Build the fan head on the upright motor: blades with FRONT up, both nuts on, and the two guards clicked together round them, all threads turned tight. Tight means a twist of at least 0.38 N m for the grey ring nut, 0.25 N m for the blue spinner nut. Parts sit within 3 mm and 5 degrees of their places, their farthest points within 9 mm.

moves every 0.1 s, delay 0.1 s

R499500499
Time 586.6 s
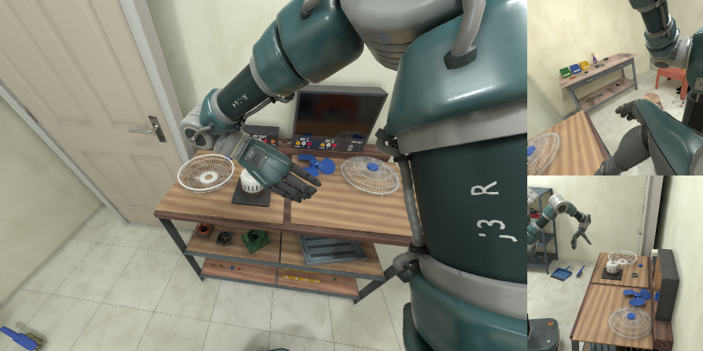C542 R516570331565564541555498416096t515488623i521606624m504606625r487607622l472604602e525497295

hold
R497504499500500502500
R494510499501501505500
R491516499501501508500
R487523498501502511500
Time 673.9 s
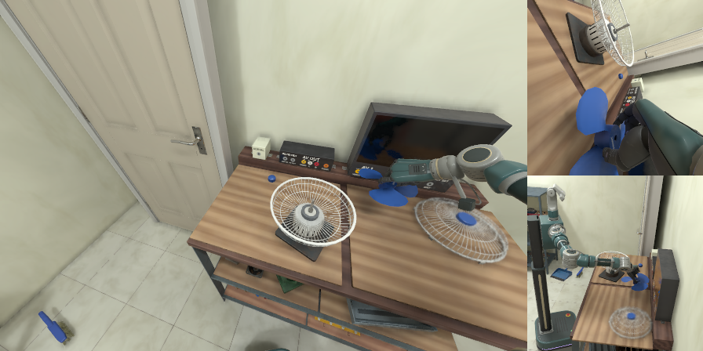C542 R605608363509585551401500516024t515519624i515572625m506545563r490542556l478541551e619560257

R465466486500486501500
R459476483500486501500
R454485482500486500500
R451492481500487500500
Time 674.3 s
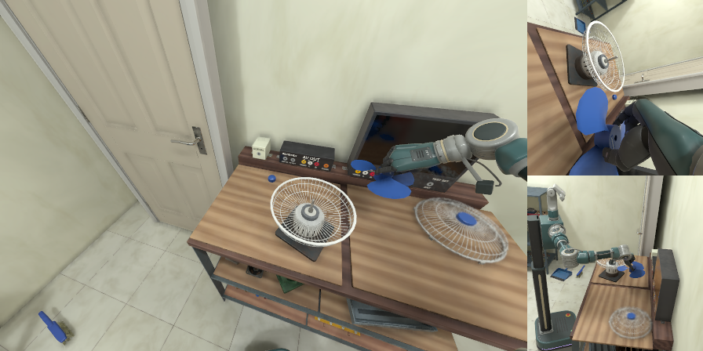C542 R589595357497586552400500495024t515519624i515572625m506545563r490542556l478541551e619559256

R451495481500487500500
R451496481500487500500
R451496481499488501500
R451497481499488501500
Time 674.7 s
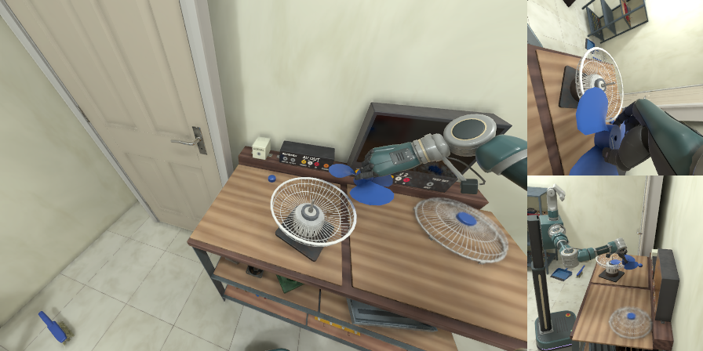C542 R568593349488586550403501476024t515519624i515572625m506545563r490542556l478541551e619559257

R452499481500487500500
R451500481500487500500
R453502482500488501500
R457504483500489501500
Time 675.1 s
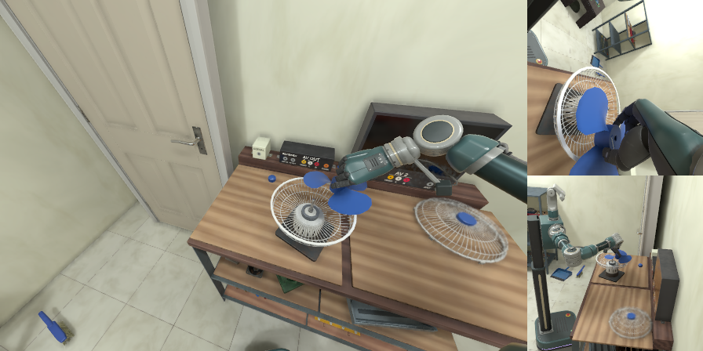C542 R547593341479586546409500458024t515519624i515572625m506545563r490542556l478541551e618558263

R466503486500491500500
R476502491500494500500t501527493i504475493r500501500
R487501495500497501500
R495500497
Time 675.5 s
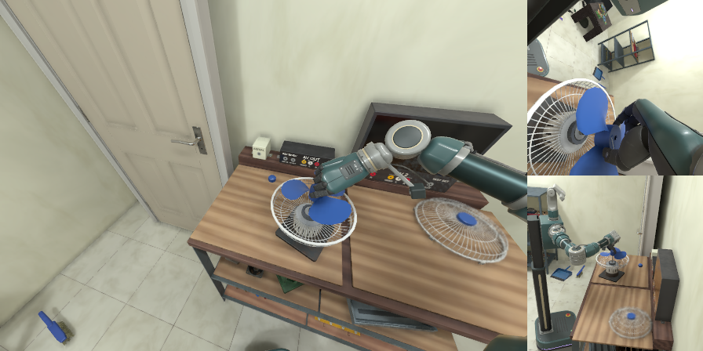C542 R534595336473586544415500448024t514519624i516572625m506545563r490543556l478541551e616557268

hold
hold
hold
R500501499t505527493
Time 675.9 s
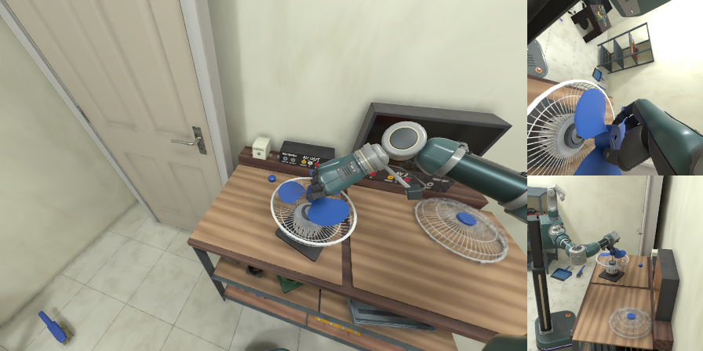C542 R534595336472586543415499447024t512520624i517572625m506545563r490543556l478541551e616557268

R502503499499500501500
R502506499499500502500
R500509499
R499509498
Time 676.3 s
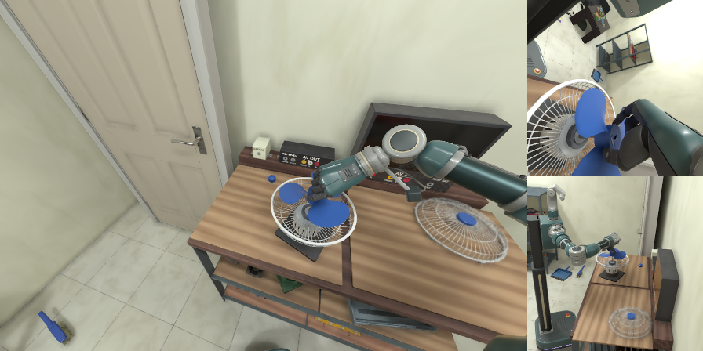C542 R534597336471586542415497447024t514520624i517572625m506545563r490543556l478541551e617558267

R499507498
hold
R499501499
hold
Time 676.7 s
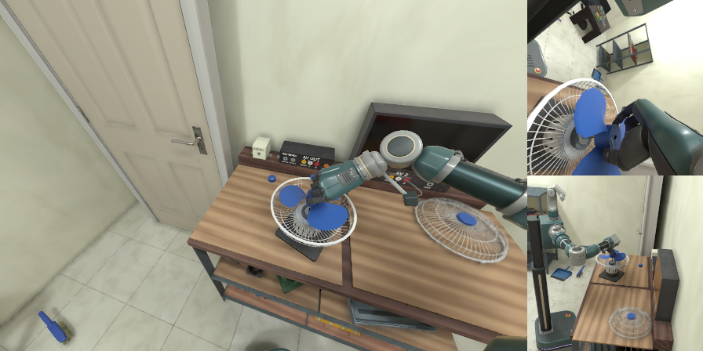C542 R534599336471586543415497447024t514520624i517572625m506545563r490543556l478541551e617558267

Rt505527493
hold
R499504498
R499510498
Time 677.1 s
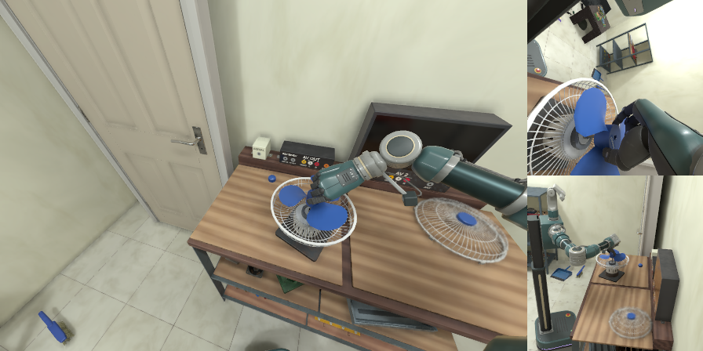C542 R534600336471586543415497447024t515519624i517572625m506545563r490543556l478541551e617558267

R499515498
R499517499
R499515498
R499511498
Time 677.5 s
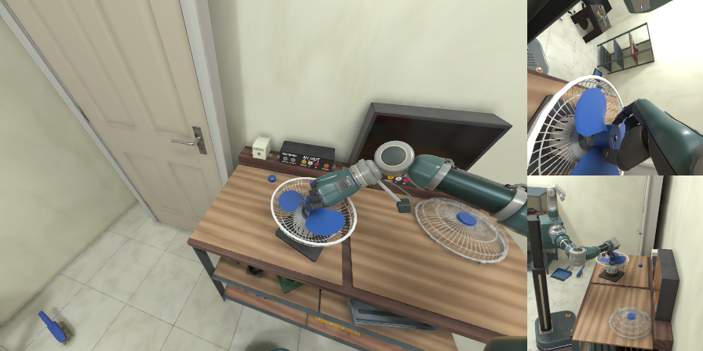C542 R534607336471586543415497447024t515519624i517572625m506545563r490543556l478541551e617559267

R499506498
hold
Rt506527493i502475493
hold
Rt505521495i501481495
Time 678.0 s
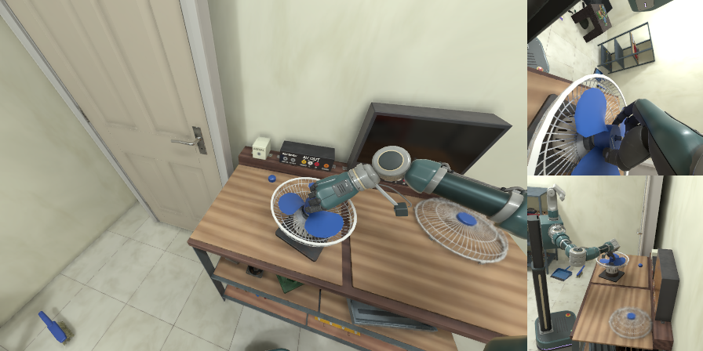C542 R534609336471586543415497447024t514519624i516572625m506545563r490543556l478541551e617560267

Rt501507499i500493499
R499500499499499500500t499500500i501500500
Rt499499500i501501500
Rt500499500i501502500
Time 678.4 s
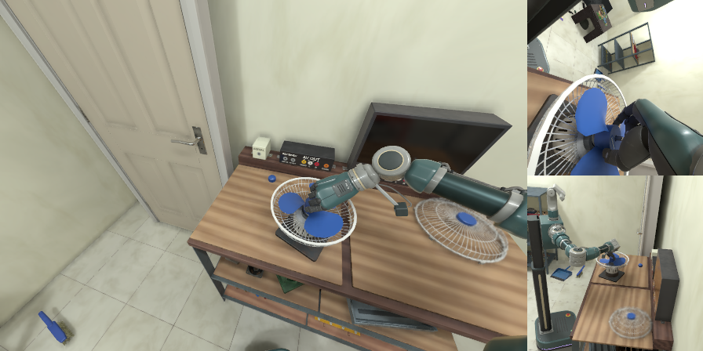C542 R534609336470586542415497447027t514518624i516574626m506545563r490543556l478541551e616560268

Rt501498500i501502500
R499498499501499500500t501494500i500505500m500499502r500499501l500499501
R499493498t501492500i499508500m500499506r500498504
R499486498t501494500r500499503l501498505
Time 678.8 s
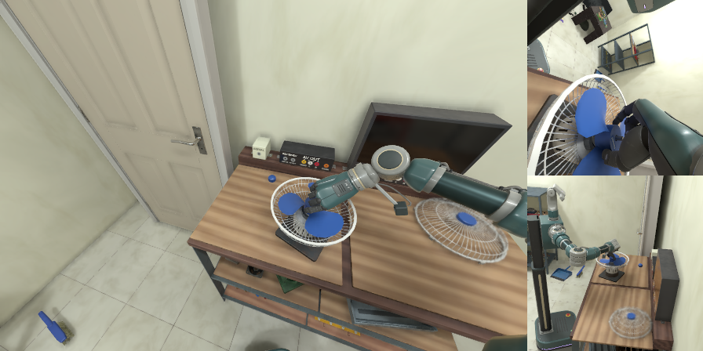C542 R534608336470586542416497446032t514514624i517578626m506544564r490542557l478541551e616560267

R499477499t500498500m500500506r500499507l501499504
R499471499i499501500m500500506r500499505
R499475499r500499505l500500502
R498483499m500500503r500500502
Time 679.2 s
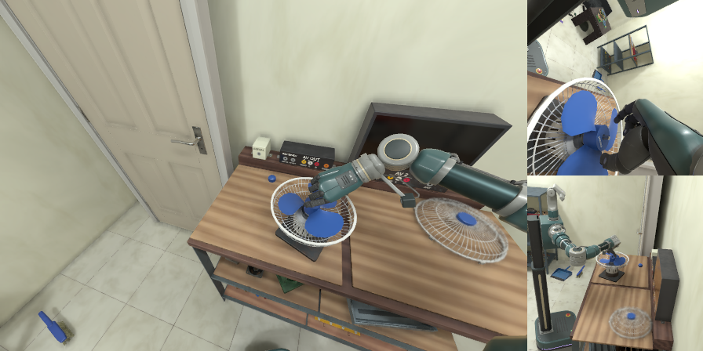C542 R534598336470586542416497446038t515510624i515583626m506544572r490540564l478540556e617558267

R498491499r500500502l500500502
R499497499
Rm500500501l501500502
hold
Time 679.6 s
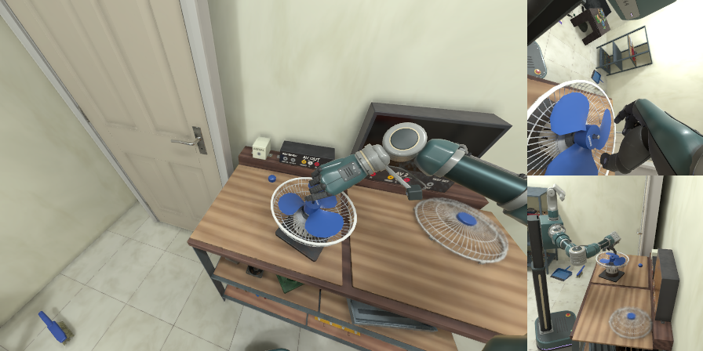C542 R534595336470586542416497446038t515510624i515583626m506544574r490540566l479539559e616558267

hold
Rt500498500i501504500m500500504
Rt500491501i503511501m499503522
Rt500483500i505515500m499524542
Rt501481498i506518498m500549543l500500501
Rt501487498i502512498m501557527
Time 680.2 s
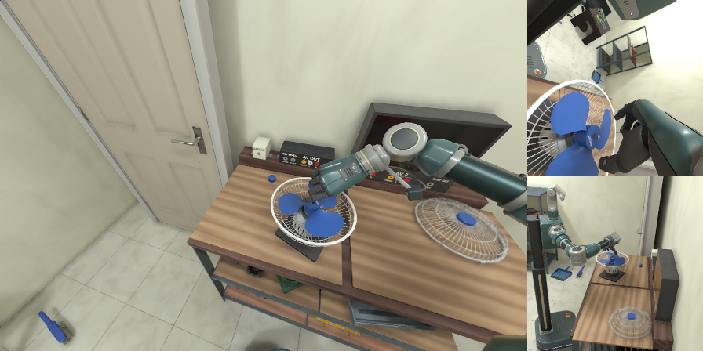C542 R534595336470586542416497446063t515498625i519596626m505555608r490540566l479539559e616558267

Ri504507498m501536508
Rm501519501
Rt500499500
Rt500502500i501498500m500496500
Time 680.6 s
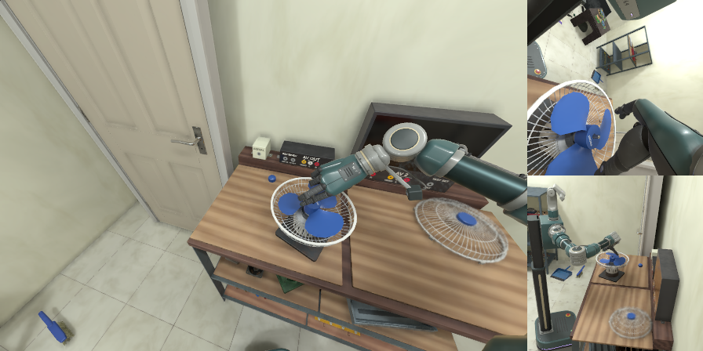C542 R534595336470586542416497446096t515488623i523603625m506604625r490540566l479539560e616558267

R497499504499502499500t500508501i500494500m500489500
R493500511498504499500t500513502i500491500m500489500
R488500522497508498500t500513501m500489500e491493520
R485501532496512497500i501492499m500488500
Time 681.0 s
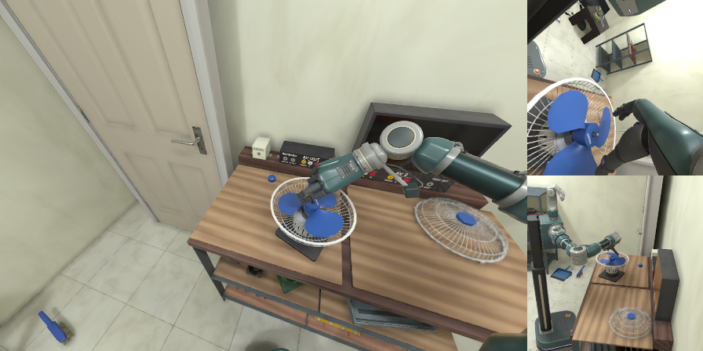C542 R532596339473587541414497450082t515497625i523593626m506594626r490540566l479539560e614557273

R482500539495514497500i500491500m500488500
R481501542494515497500t499503499i500490500m500495500
R480500543494516497500t499509500i500496500m500495500
R480500544494516498500t500511500i500496500e473490535
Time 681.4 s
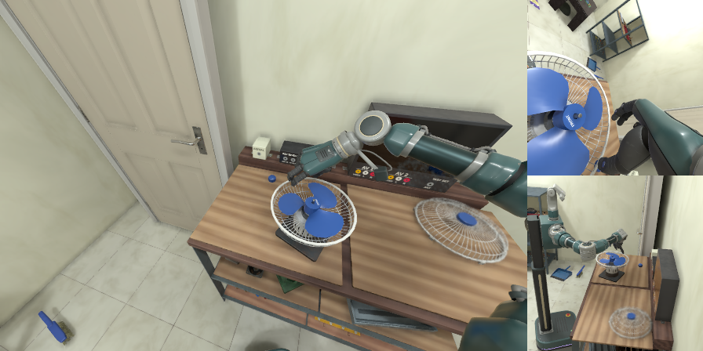C542 R526597357486591538405498469063t515505625i523583626m506583626r490540566l479539560e605553289

R480500544494516498500t501500500i500499500m500498500
R480500544493516498500t501507499i500492499m500493498r500500498l500500499
R480501544493516499500t500502500i500498500m500499500r501500500l501500500
R481502544494516500500t500507499i500497499m500497499r500500499e462496531
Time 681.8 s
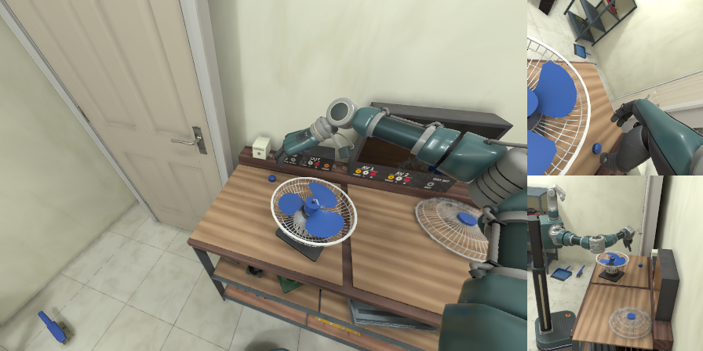C542 R518597376496596529400498493049t516513625i524578625m506577625r490540565l478539559e590550304

R482505541494516500500t499500500i500502500m500503501r500500501e462495526
R484509537494516500500
R487516531494516500500
R489524526493516501500
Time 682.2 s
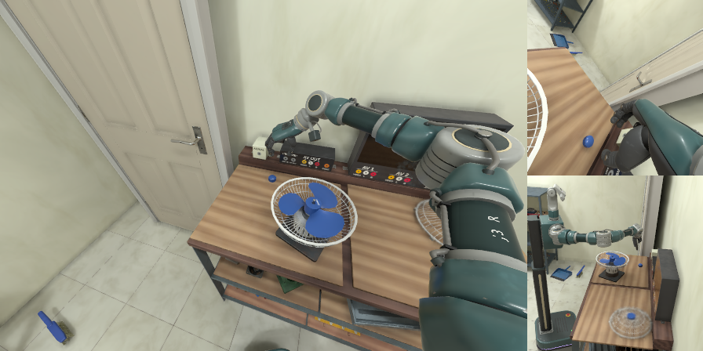C542 R511600393502598519401499517049t515515624i524579625m506579625r490540566l479539560e574549314

R492532520493516502500
R494539515494516502500
R496544511494516502500e481521508
R496545508494515503500e482521506
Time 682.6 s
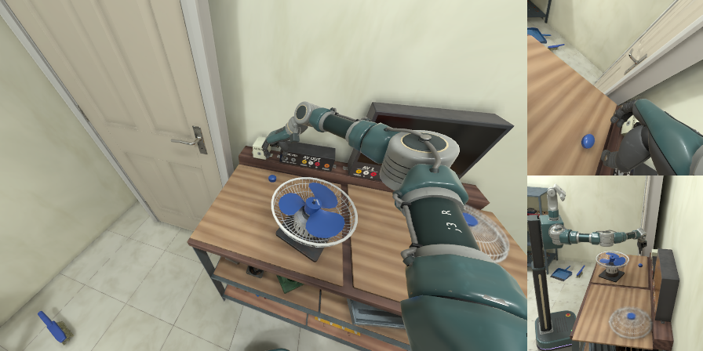C542 R508616402503600507409500540050t515514624i524579625m506579626r490540566l479539560e565557319

R497543505496513502500
R498539503497511502500
R498528501498506501500
R499517500
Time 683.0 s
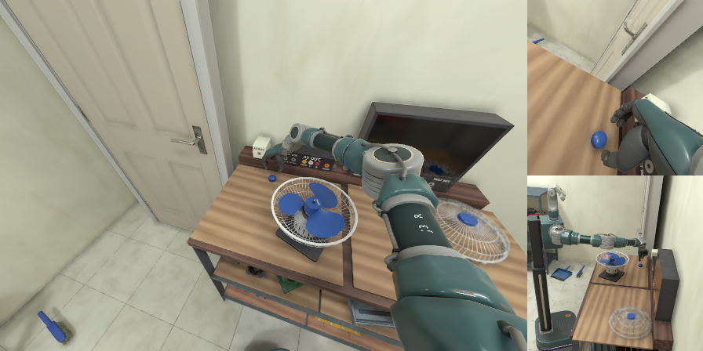C542 R507634404500600500417500556050t515514624i524579625m506579626r490540566l479539560e560566320

R499507499
hold
hold
hold
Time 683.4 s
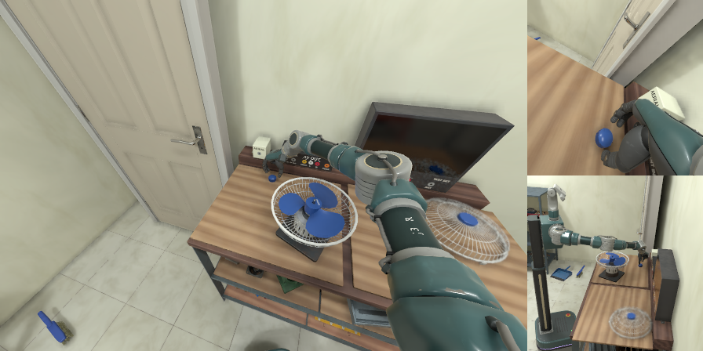C542 R506637405500600500418501557050t515514624i524579625m506579626r490540566l479539560e559567320

hold
R498504498500501500500
R497509498
R498514498
R499516498t500503500i500497500m500497500
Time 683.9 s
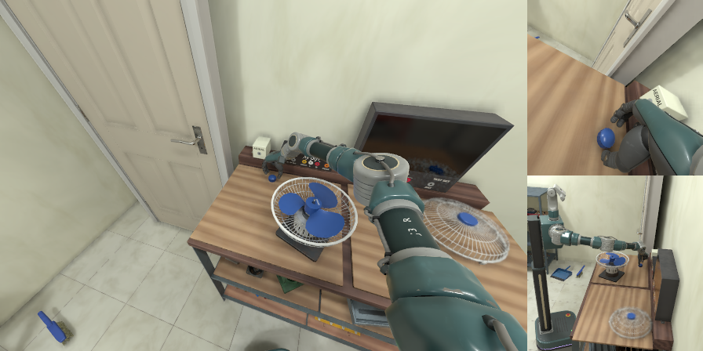C542 R506641405500600499418501557050t515514624i524579625m506579626r490540566l479539560e558570320

R499515498t500505500i500495500m500495500
R499511498t500505500m500495500
R499505498t500505500i500495500m500495500
Rt500504500i500495500m500495500
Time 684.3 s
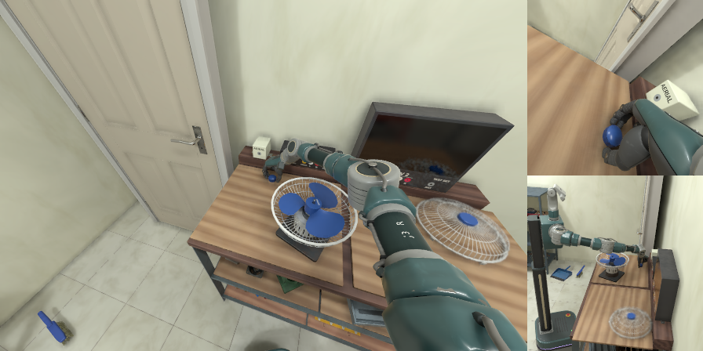C542 R506645405500600500418500557040t515519625i524574625m506574625r490540566l479539560e556573320

Rt500504500i500495500m500495500
R499501498t500505500i500495500m500495500
Rt500505500i500495500m500495500
Rt500506500i500495500m500495500
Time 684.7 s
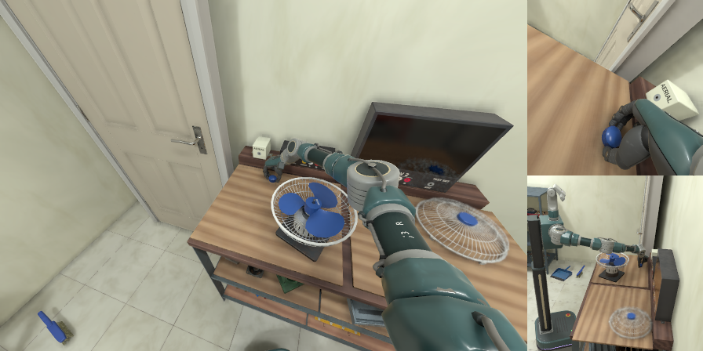C542 R506645405500600500418501557032t515521625i524567625m506568626r490540566l479539560e556573320

Rt500502500i500495500m500494500
Rt500506499i500499500m500498499
Rt501512497i499497499m500497498r500500498l500500498
Rt501518495i499495498m500495497r500500497
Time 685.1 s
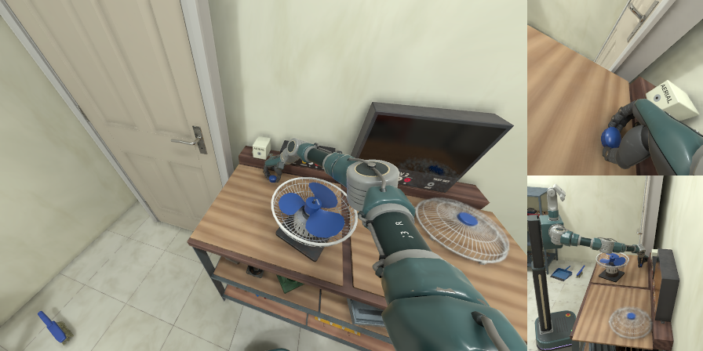C542 R506645405500600500418501557029t515522625i524566626m506566625r490540566l479539559e556573320

Ri499494498l500500497
Rt501516497i499493498m500493498r500500497
R500496498r500500497l501500498
R500489498500499500500r500500497l501501498
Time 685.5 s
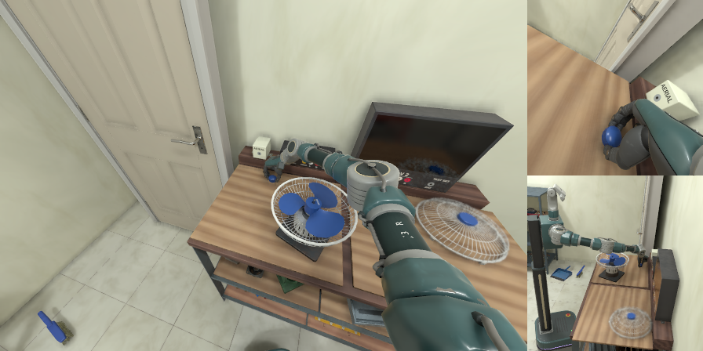C542 R506645405500600499418500557028t515523624i524566625m506566625r490540562l479539556e556573320

R499478498501498500500e503487501
R499471498501497500500t502516496r500500497l500500498
R499474498500498500500t502513497l500500498
R499484497t502511498i499494499m500494498r500501497l500500498
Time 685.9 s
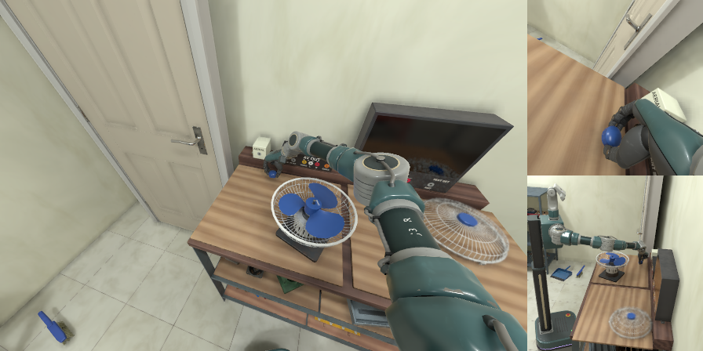C542 R506636405500600500416500555028t515524625i524566625m506566625r491540559l479540554e559567320

R499492498500499500500l500501498
Rt501511498m500495498
Rr499501499
R499499498
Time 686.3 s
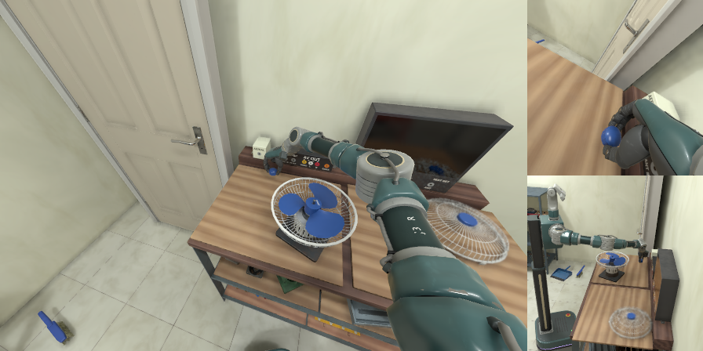C542 R506634404500600500416500554028t515523625i524566626m506566625r490541557l479541552e559566320

Rr499501499l500501499
hold
hold
R500498498
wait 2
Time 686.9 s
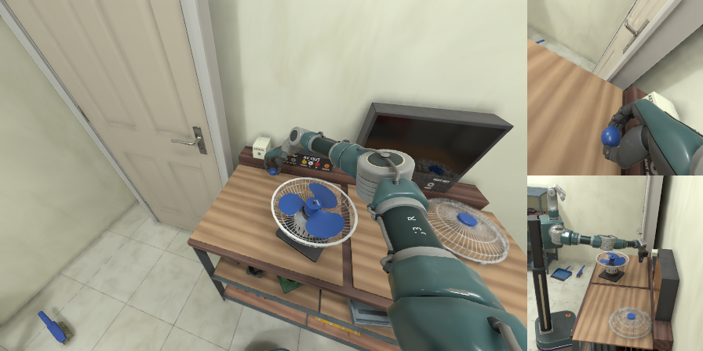C542 R506634404500600500416500554028t515523625i524566626m506566625r490542556l478542551e559566320

hold
R499494496
R500486494
R503473490500499500500
R505463486500497500500
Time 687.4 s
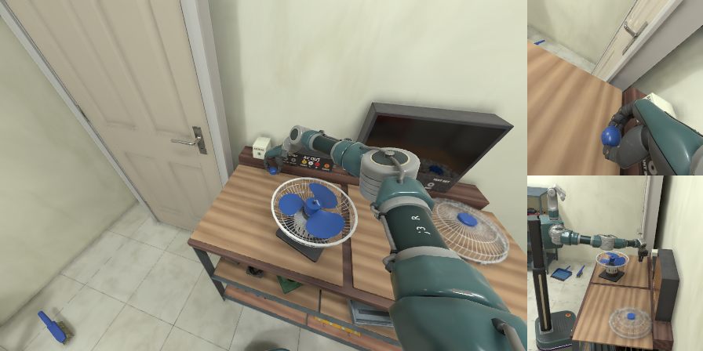C542 R506630403500600500416500554028t515523625i524566626m506566625r490542556l478542551e564562319

R505455483500497500500e518471493
R505452481500497500500
R506453477500497500500t500512497r500501500
R510458471499497500500
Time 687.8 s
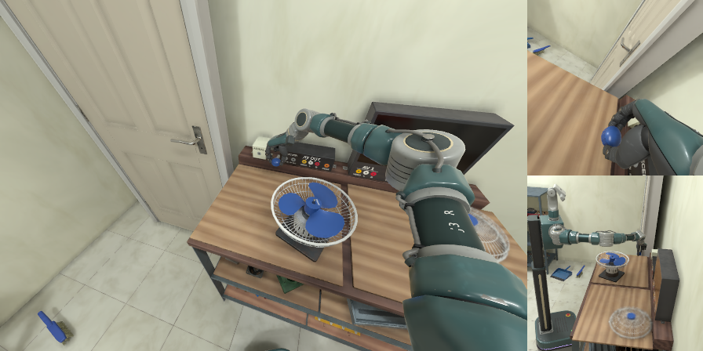C542 R509610396500600501413500550028t515523625i524566626m506566625r490542556l478542551e574549314

R513467463499497500500
R516477456499497500500t501513497i499493498m500494498e536486475
R517487453500497500500t501515497i499492498m500493498e537492472
R518494451500497500500e536497470
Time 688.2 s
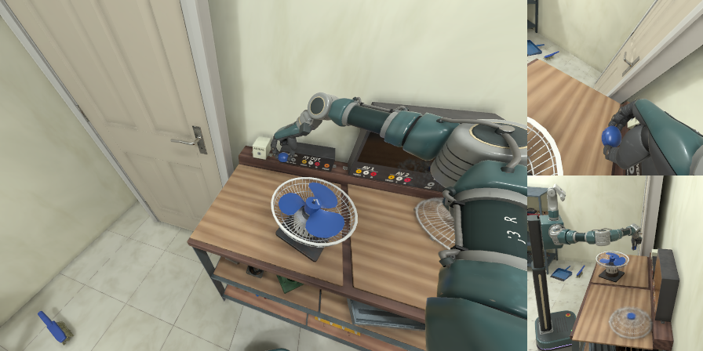C542 R516598380500600500411500546028t515523624i524566626m507566625r490543556l478542551e589543303

R518498450499497500500e534501468
R518499451499497500500e532504467
R518500451499497500500e530508466
R518501451499497500500e528512465
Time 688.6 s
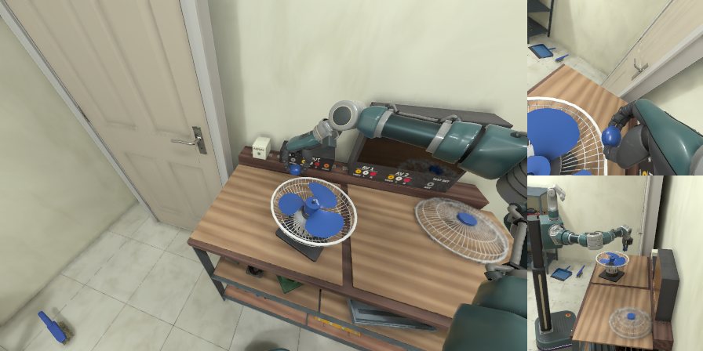C542 R524597359500600501409500542028t515523624i524566626m507566626r490543556l478542551e604545288

R517504454499497500500e525513465
R515505459499497500500e520512468
R510504471
R505503482
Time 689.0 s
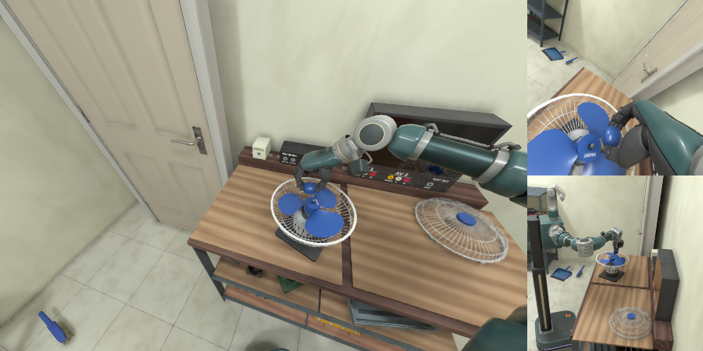C542 R531598341500600500408500538028t515523624i524566626m507566626r490543556l478542551e613550275

R501502491t502513498i499493498
R500501497500499499500t502511498i499494498m499495498
hold
R499499499
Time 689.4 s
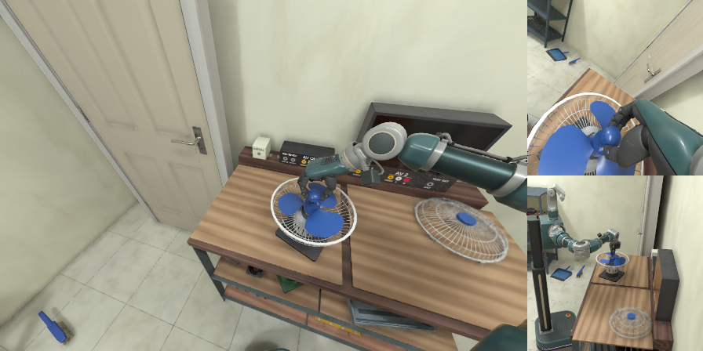C542 R533599338500600500407500537028t515523625i524566625m506566625r490543556l478542551e614550273

hold
R500501498
R502504498
R501507498
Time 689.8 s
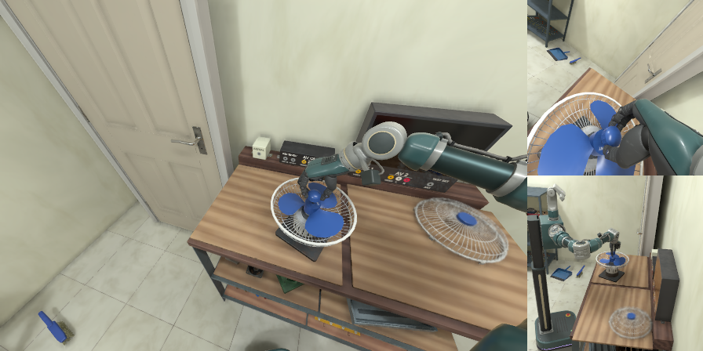C542 R533599337501600500407500537028t515523625i524566625m506566625r490543556l478542551e614551273

R500509498
R499509499
R499507499
hold
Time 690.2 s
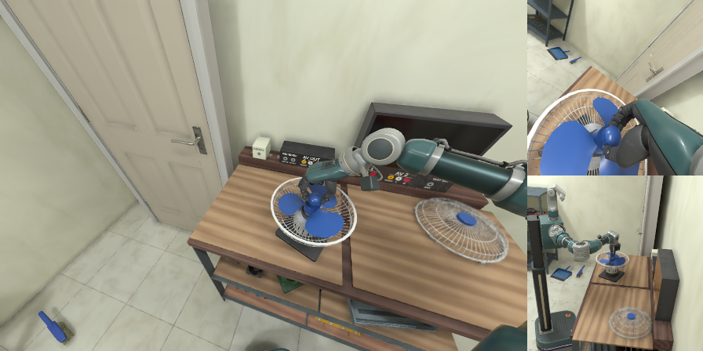C542 R533603337501600500407500537028t515523625i524566625m506566625r490543556l478542551e614552273

R499501498
Rt500514497i499493498m500495498
Rt501515496i499492498m500494498
R499501498500502500500t501516496
R499501498500513500500
R500501499500525500500
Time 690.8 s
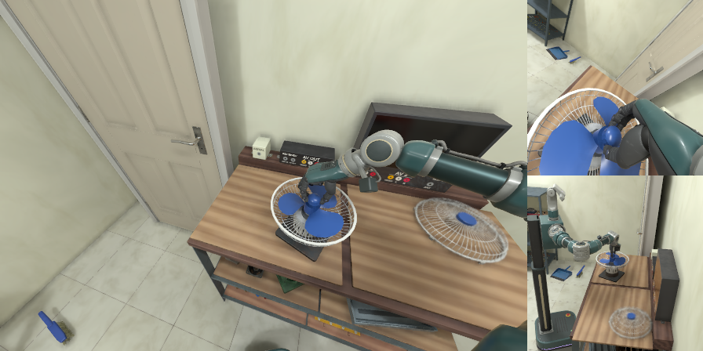C542 R533603337500600500409500541027t515523624i524566625m506566625r490543556l478542551e614552272

R500501499499534500500
R500501499499539500500
R501501498500542500500
R501501498500543500500
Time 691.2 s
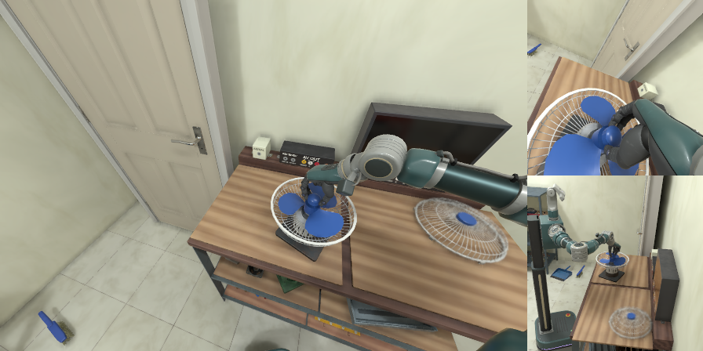C542 R534603338500600499441501580027t514524624i524566625m506566625r490543556l478542551e615553270

R501501498500545499500
R501501498500548499500
R501501498500550500500
R501501497499551500500e470483542
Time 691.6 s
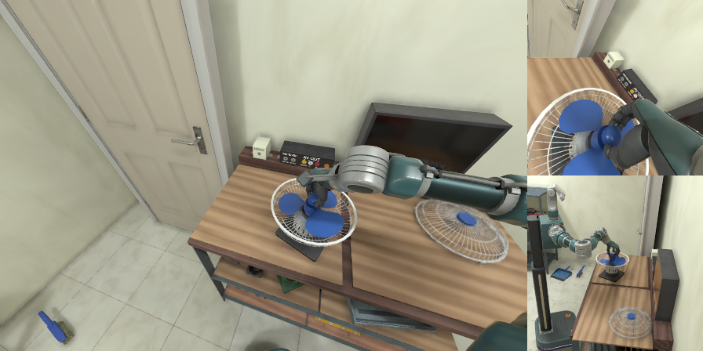C542 R534603337499600499505501600027t515525624i524567625m506566625r490543556l478542551e609548282

R500501497499551499500e465477543
R500501497499550499500t501513497i498490497m500493498
R500501496499550499500e464486534
R500501496499550499500e463476527
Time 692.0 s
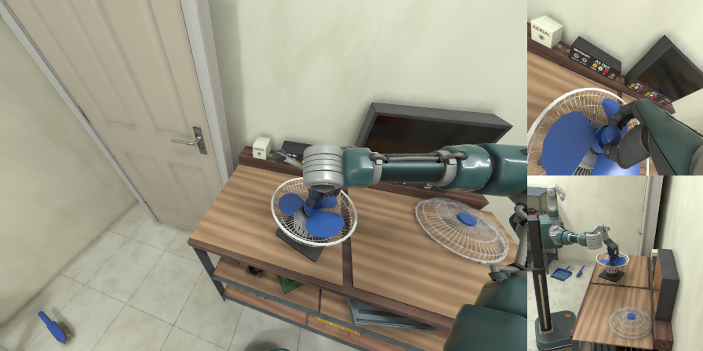C542 R535604337498600499572502570027t515524624i524567625m506566625r490543556l478542551e594540298

R500501495499548499500e463470520
R500500495499540499500e473480513
R500500496499528499500e482490508
R500500496500514499500e491495504
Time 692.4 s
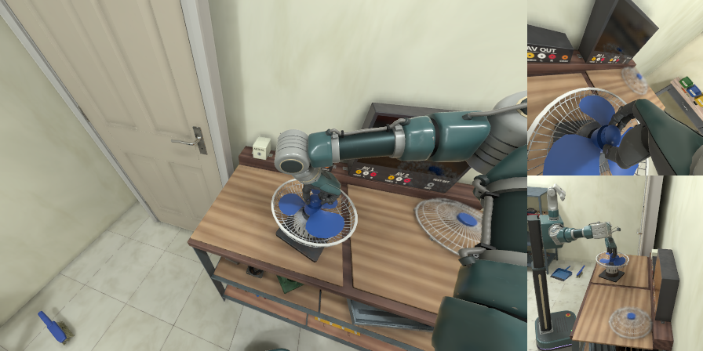C542 R535604336499600500599501513027t516524624i524566625m506564625r490543556l478542551e583531304

hold
R500500497499501500500
hold
Rt499515497m500496499
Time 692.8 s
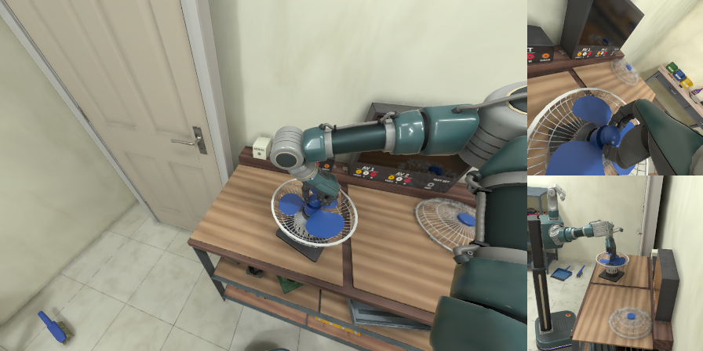C542 R535604336499600500600501505027t516523624i524566625m506564625r490543556l478542551e582531305

Rt499509498i499494499m500498499
R500500497500499500500t500502500i500499500m500499500
Rt500499500i500501500m500501500
R499500498500499500500t500499500i500502500m500502500
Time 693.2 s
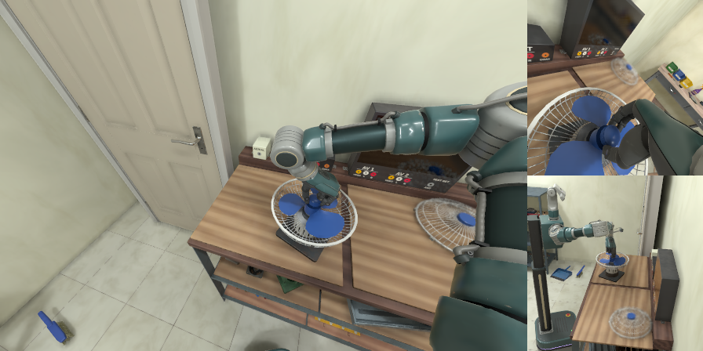C542 R535604336499600499600501506029t516522625i524567625m506564625r490543556l478542551e582531305

Rt500498500i500502500m500503500
R498500501500498500500t500498500i500503500m500503500
R498500501500493500500t500493500i500507500m500510500r500499502l500499502
R498499500500482499500t499494500i500508500m500511500r500499504l500499503
